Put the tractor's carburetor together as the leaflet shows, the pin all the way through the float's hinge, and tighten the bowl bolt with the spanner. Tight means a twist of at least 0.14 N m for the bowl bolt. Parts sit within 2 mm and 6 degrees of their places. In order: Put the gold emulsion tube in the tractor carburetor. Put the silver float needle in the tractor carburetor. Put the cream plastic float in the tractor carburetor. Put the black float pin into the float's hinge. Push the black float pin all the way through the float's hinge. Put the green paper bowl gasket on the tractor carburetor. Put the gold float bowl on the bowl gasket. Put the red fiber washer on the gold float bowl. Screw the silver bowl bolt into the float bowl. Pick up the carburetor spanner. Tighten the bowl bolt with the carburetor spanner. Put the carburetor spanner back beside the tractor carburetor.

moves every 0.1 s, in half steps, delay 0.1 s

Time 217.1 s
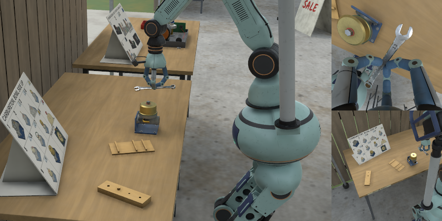C522 R496673739502600496515504599007t500481634i505504632m493504632e554549717

R469528534503536500500
R467528532503536500500
R468528531501534501500
R468528531501534501500
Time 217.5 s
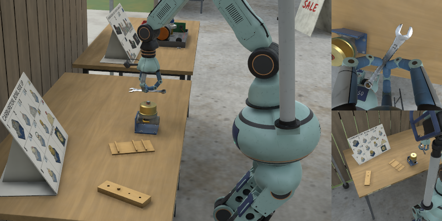C522 R489680746501600496541503591007t500481634i505504632m493504632e546555722

R466530531503536500500
R466530528503536500500
R463528525501536501500
R461528521501536501500
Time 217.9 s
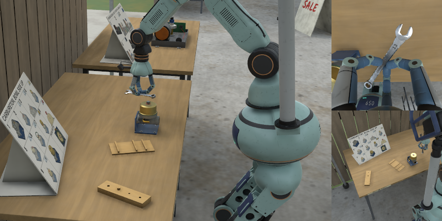C522 R482686753500600497565502576007t500481634i505504632m493504632e539562727

R458528516503536500500
R456522503503534500500
R454514490501534501500
R461506474501536501500
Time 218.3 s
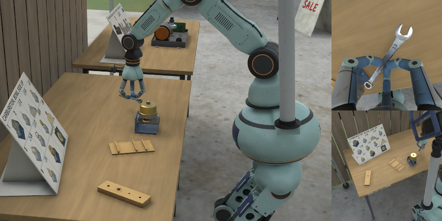C522 R472692755500600498583501556007t500481634i505504632m493504632e532571729

R469504460503536500500
R472512457503536500500
R478524463501534501500
R484536474501534501500
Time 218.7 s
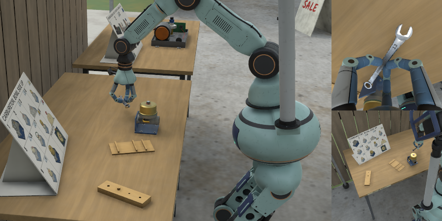C522 R465694747500600500595500531007t500481634i505504632m493504632e528574725

R491544483500534500500
R496540493500526500500
R497530497500518500500
R499514499500510500500
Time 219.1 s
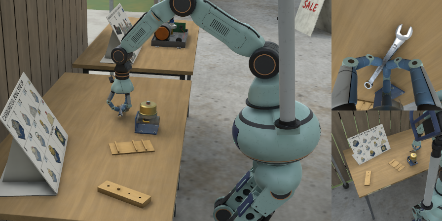C522 R463703744501600500600499510007t500481634i505504632m493504632e524580724

R501504499
hold
hold
hold
R499502501
